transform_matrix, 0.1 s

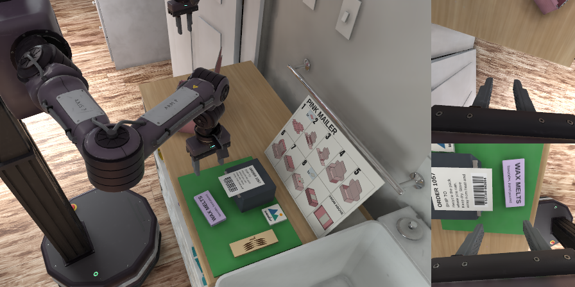R 363 -393 130, 0 0 -100, -100 2 0, 66. L 618 235 178, -1 -5 -100, -100 -3 2, 34. Base. Camera 68 -919 885, 35 58 -74, 86 -52 0
right matrix: -0.023 -1.000 0.001 0.363 -1.000 0.023 0.000 -0.393 0.000 -0.001 -1.000 0.130; gripper: 0.066
left matrix: 0.034 -0.999 -0.015 0.618 -0.998 -0.033 -0.054 0.235 0.053 0.016 -0.998 0.178; gripper: 0.034
base: 0.000 0.000 0.000

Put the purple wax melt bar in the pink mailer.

right matrix: -0.024 -1.000 0.000 0.360 -0.999 0.024 0.027 -0.405 -0.027 0.000 -1.000 0.129
left matrix: 0.033 -0.999 -0.015 0.618 -0.998 -0.033 -0.053 0.234 0.053 0.017 -0.998 0.178
